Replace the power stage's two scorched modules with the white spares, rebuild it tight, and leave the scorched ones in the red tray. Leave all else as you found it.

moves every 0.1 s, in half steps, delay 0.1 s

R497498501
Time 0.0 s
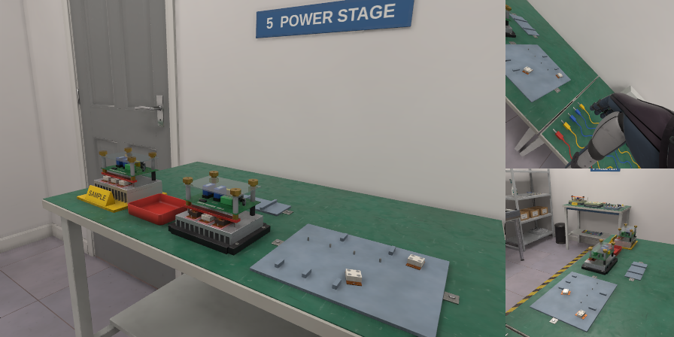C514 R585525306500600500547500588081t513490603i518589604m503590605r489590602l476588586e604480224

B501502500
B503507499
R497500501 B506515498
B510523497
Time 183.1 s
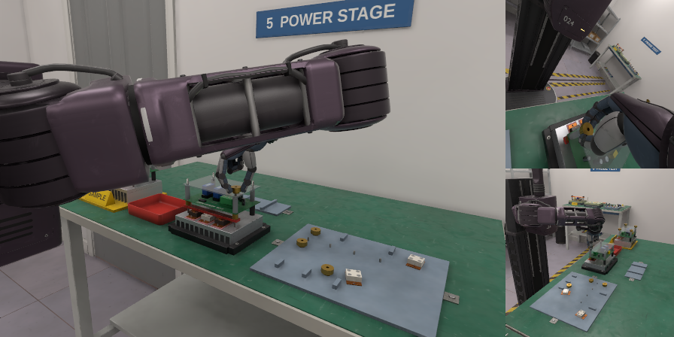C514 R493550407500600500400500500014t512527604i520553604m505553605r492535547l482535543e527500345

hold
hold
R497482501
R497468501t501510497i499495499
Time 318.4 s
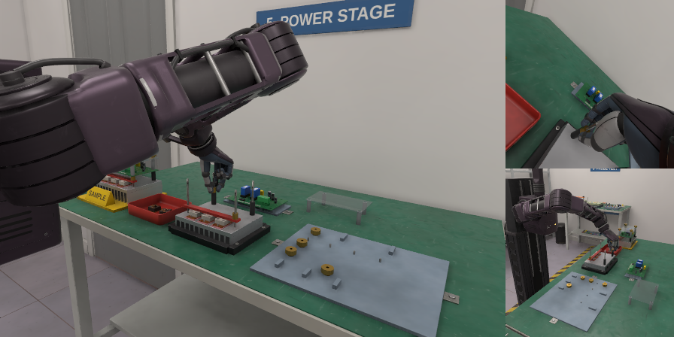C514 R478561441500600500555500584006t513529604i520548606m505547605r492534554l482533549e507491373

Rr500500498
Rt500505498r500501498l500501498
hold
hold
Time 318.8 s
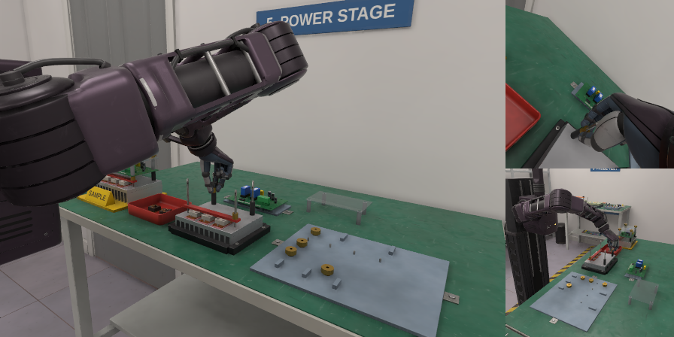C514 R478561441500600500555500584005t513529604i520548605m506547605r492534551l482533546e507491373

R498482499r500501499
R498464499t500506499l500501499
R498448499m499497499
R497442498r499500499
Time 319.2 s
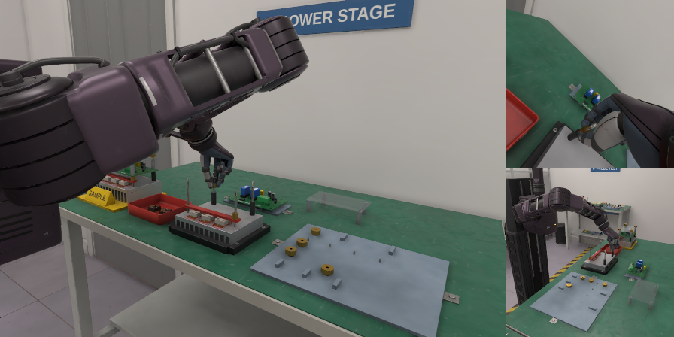C514 R478558441500600500555500584005t513529604i520548605m506547605r492535550l482534546e507489373

R497438501
R497440501t500506498i499496499
R498454499
R498470499e493478491
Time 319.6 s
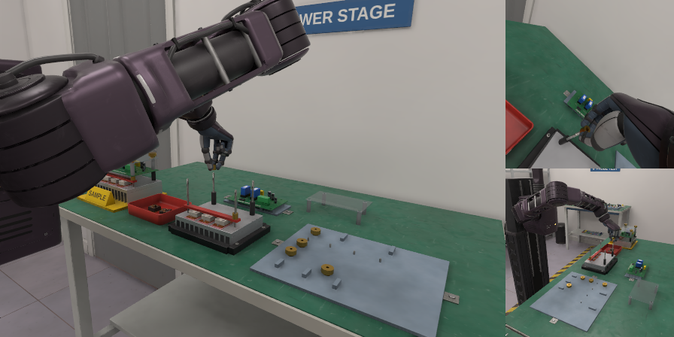C514 R477546441500600500555500584005t513530605i520548606m505547605r491535550l482535545e507483370

R498482499m500497498r500501499e493484496
R495488497i500496498l500500499e495490497
R487496487t501507498e498494499
R478504475e490482497
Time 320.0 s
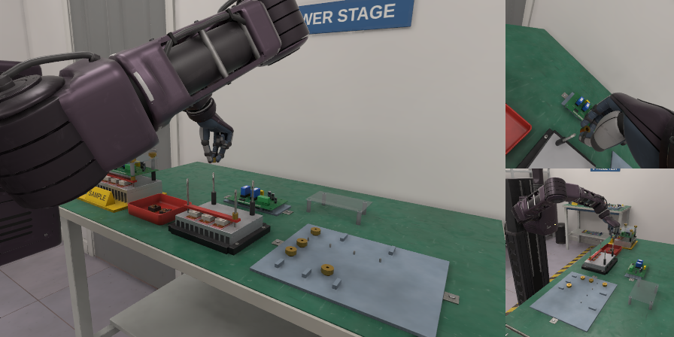C514 R477542440500600500555500584005t513530604i520547605m505546605r491536549l482535545e506480369

R464510462e484470495
R456516453e483474497
R455516450e486482501
R459516455e483480501
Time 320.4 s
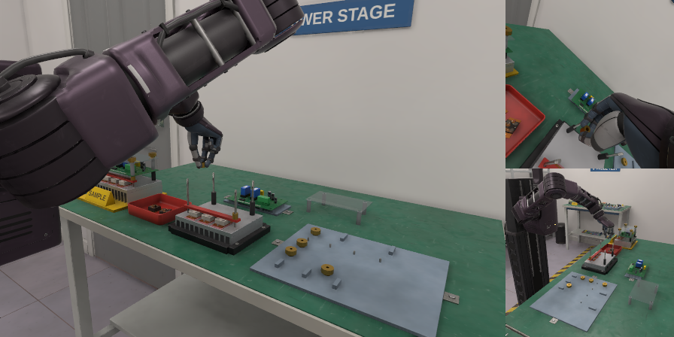C514 R472544434500600500555500584004t513530604i520547605m505547605r491536549l481535544e504476368

R468512465e476474502
R474510473e480480502
R484506484
hold
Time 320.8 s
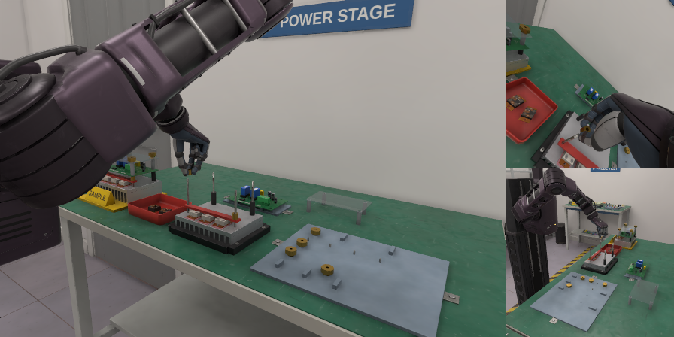C514 R465547426500600500555500584004t513530604i520547605m505547605r491536549l481535544e500472368

R498500499
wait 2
R497500501
R496504500
R496506500
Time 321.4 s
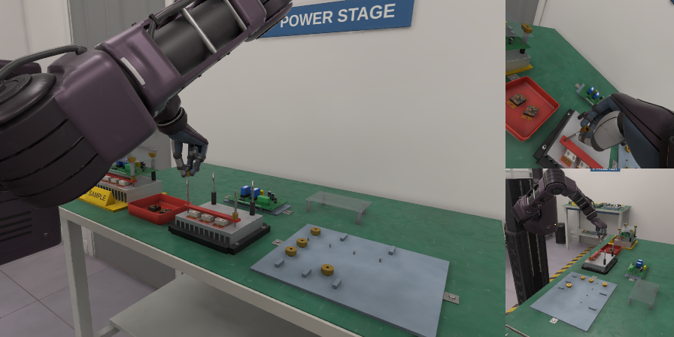C514 R465547426500600500555500584004t513530604i520547605m505547605r491536549l481535544e500472368

R496506500
R497504501
R498504499
R498504499
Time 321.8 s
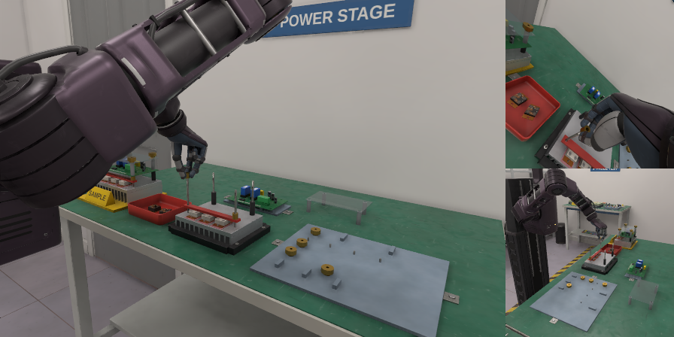C514 R464548426500600500555500584004t513530604i520547605m505547605r491536549l481535544e499472369

R498504499
R497504501
R497506501
R497506501
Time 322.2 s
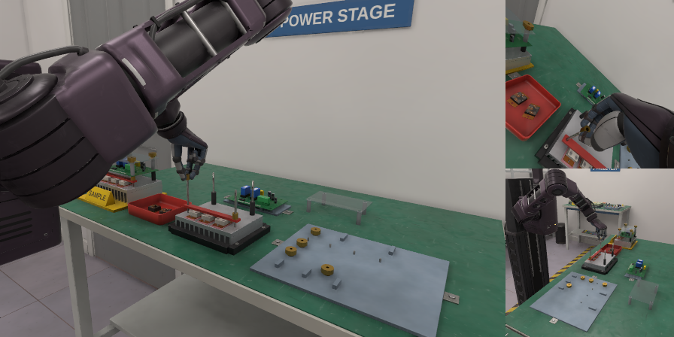C514 R464549426500600500555500584004t513530604i520547605m505547605r491536549l481535544e500473369

R498506499
R498504499
hold
hold
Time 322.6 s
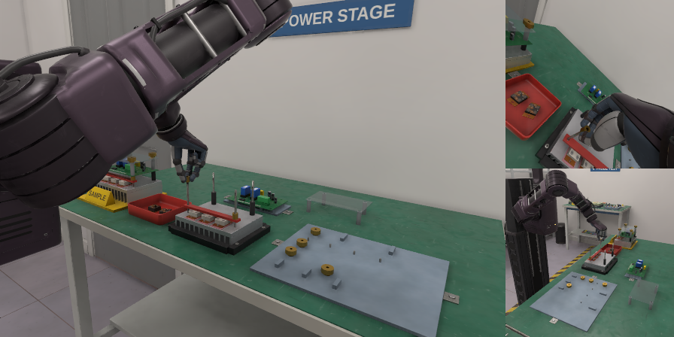C514 R464550426500600500555500584004t513530604i520547605m505547605r491536549l481535544e500474370

hold
R497518501
R497536501
R498550499
R498550499t500507497r500500499
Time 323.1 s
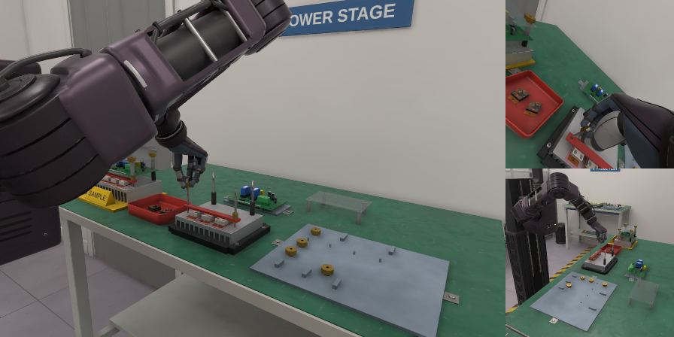C514 R464555426500600500555500584004t513530604i520547605m505547605r491536549l481535544e500476371

R498546499e495526520
R497536501t500506498i499497499m500498499
R497522501t500502500i500499500m500499500r500500501
Rt500499501i500501500m500501500
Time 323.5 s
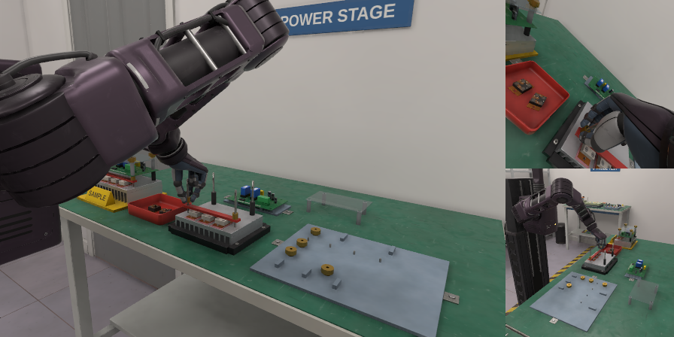C514 R464562426500600500555500584004t512530604i520547605m505547605r491536548l481535544e499481375

Rt500497500i500503500m500503500
Rt501495500i500505500m500505500
Rt501490500i500510500m500511500r500500502l500500501
Rt500493500m500509500l501498503
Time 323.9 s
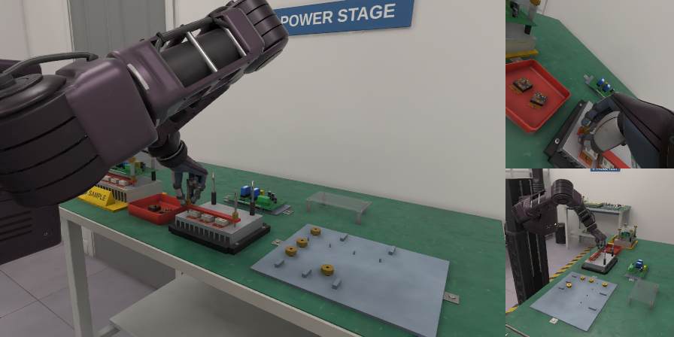C514 R464564426500600500555500584013t513526604i520551605m505551605r491536549l481535544e499482376

Rr500498503
Rr500499504l500500502
R498500499r500499503l500500501
Rr500499502l500500501
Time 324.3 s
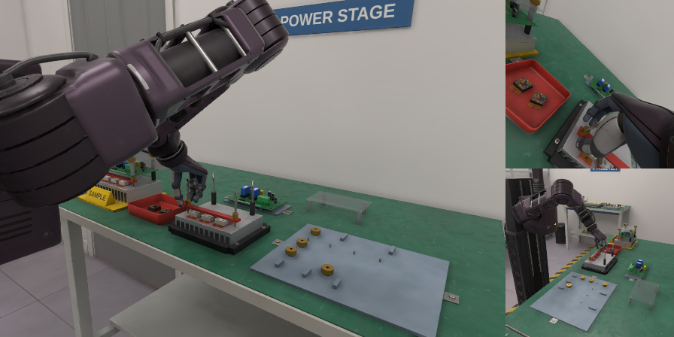C514 R464564426500600500555500584026t513520604i520558605m505559605r491534553l482533547e499482376

Rr500500501l500500501
Rr500500501l501500501
Rr500500501l501500501
Rl500500501
Rl500500502
R498488499
R498468499
R498444499
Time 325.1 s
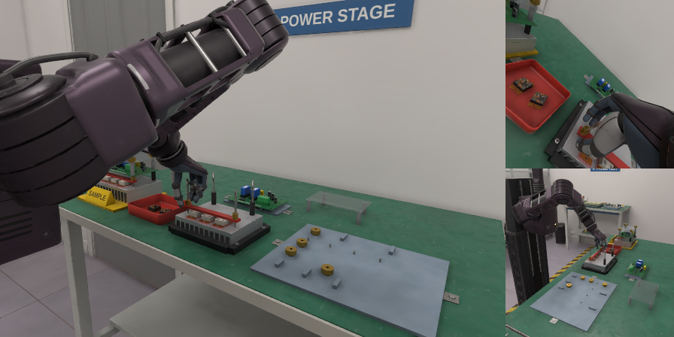C514 R464564426500600500555500584026t512520604i520558605m505559605r491534555l482533550e500482375

R498426499
R499424502t500492500i499508500m500508500e496452467
R501430505
R510450515
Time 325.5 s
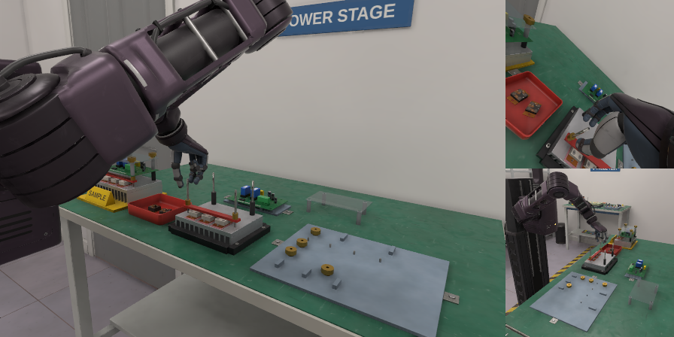C514 R465551426500600500555500584030t512518604i520560605m505561605r491534555l482533550e500474370

R526470531i500502500
R546488553
R562496572
R569502583501502498500e507530516
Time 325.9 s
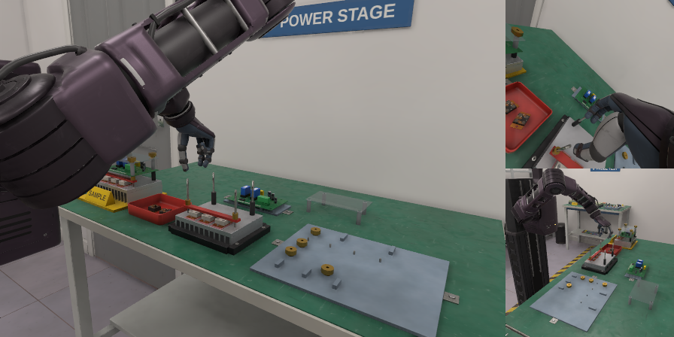C514 R468544430500600500555500584042t512512604i520566605m505567605r491534555l482533550e501472367

R574506588
R575516589e510560529
R573534585
R570552578
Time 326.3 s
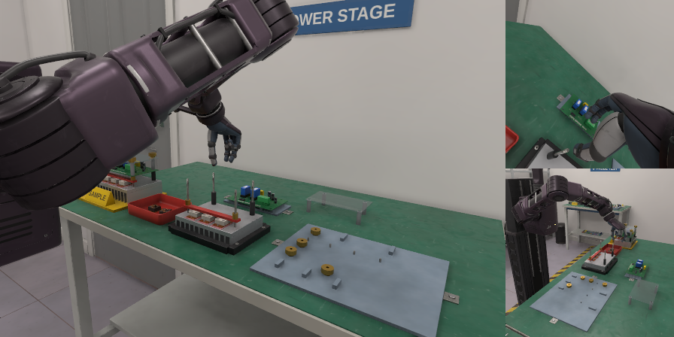C514 R484545448500600500555500583042t512512604i520566605m505567605r492534555l482533550e503481372

R561562573
R555560565
R546554555
R538544546
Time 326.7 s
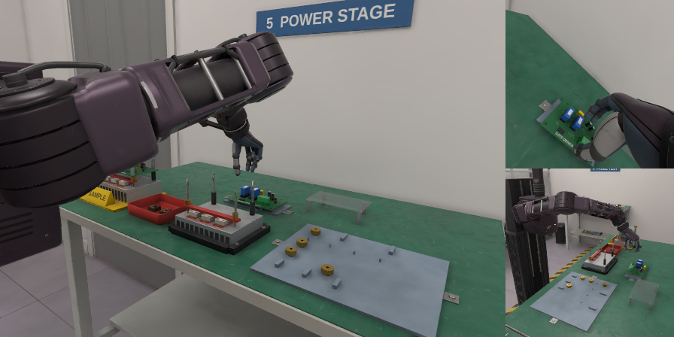C514 R497555463500600499555501583042t512512604i520566605m505567605r492534555l482533550e502495379

R526534534
R516522524
R506510510
hold
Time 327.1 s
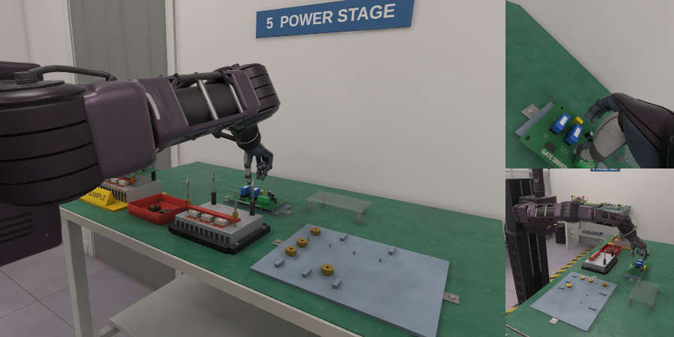C514 R503562470500600500555500583042t512512604i520566605m505567605r491534555l482533550e498505384

R498500499
hold
hold
hold
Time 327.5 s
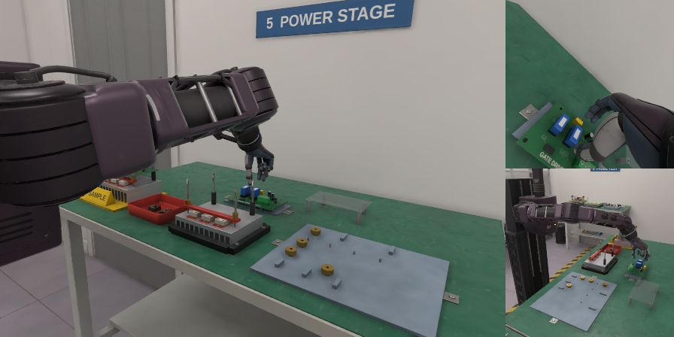C514 R504563471500600500555500583042t512512604i520566605m505567605r491534555l482533550e498505384

R497514501
R497530501500498500500
R499538502
R500534500e495516504
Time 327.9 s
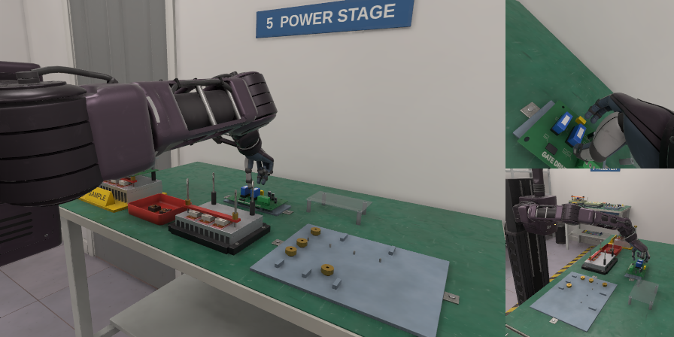C514 R504566471500600500555500583042t512512604i520566605m505567605r491534555l482533550e497507385

R498520499500500500500
hold
hold
Rt500507500i500494500m500494500
Rt500513500i500488500m500488500
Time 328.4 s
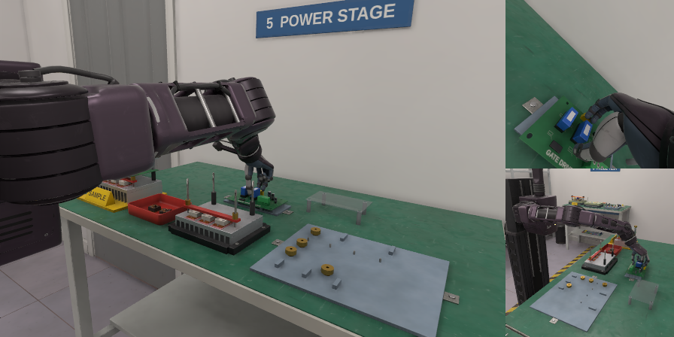C514 R504571471500600500555500584042t512512604i520566605m505567605r491534555l482533550e497509385

Ri500489500m500488500
Rt500504500i500499500m500499500l500500499
Rt501508498i499498499m500499499r500500498l500500498
Rt502514496i499495498m500496497l501500498
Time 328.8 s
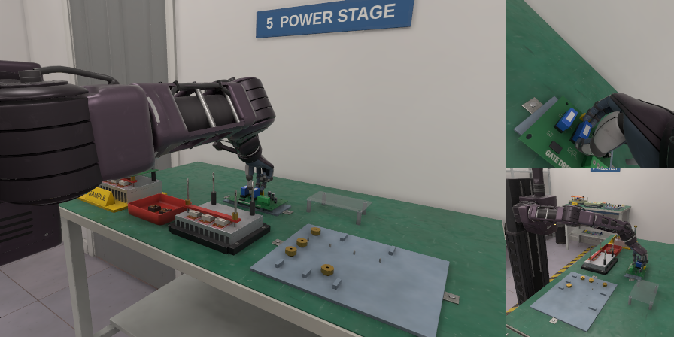C514 R504571471500600500555500584027t512520605i520559606m505559606r492534555l482533550e497509385

Rr500500497l501500498
Rt501514496i499491498m500492497l501501498
Rm500492498r500500498
Rr500500498l500500498
Rr500500498l500500498
hold
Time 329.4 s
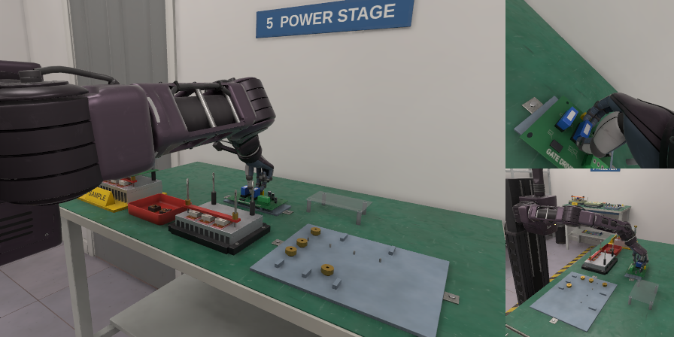C514 R504571471500600500555500584024t513522604i520558605m505558605r492534551l482534546e497509385

R498492499r500500498l500500498
R498484499
R496472495
R493462489r500501499l500501499
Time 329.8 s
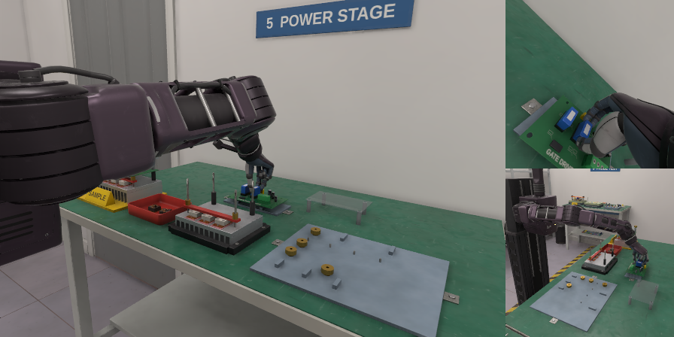C514 R504569471500600500555500584024t513521604i520558605m505558605r492534549l482534544e497509385

R486446476
R480434460
R473422447e532424458
R469414435r500501499e529416452
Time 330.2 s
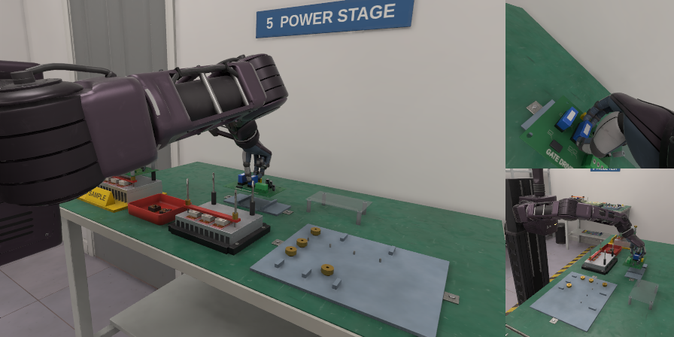C514 R501559465500600500555499584024t513521604i520558605m505558605r492534548l482535543e501501381

R465414430
R466420431
R469436435
R469456438
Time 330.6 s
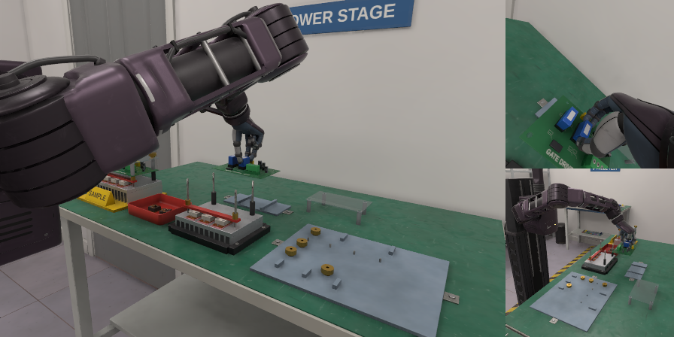C514 R496544454500600501555499584024t513521604i520558605m505558605r492535547l482535543e506486371

R467476434
R461490424e513468459
R461500421e511472462
R460510425e509480468
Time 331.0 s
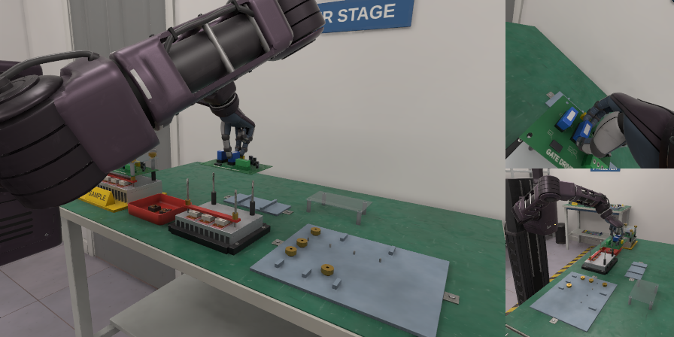C514 R489539439500600501555499584024t513521604i520558605m505558605r492535547l482535543e510479363

R467516438e510490478
R475516452e506494485
R483510469
R490504485
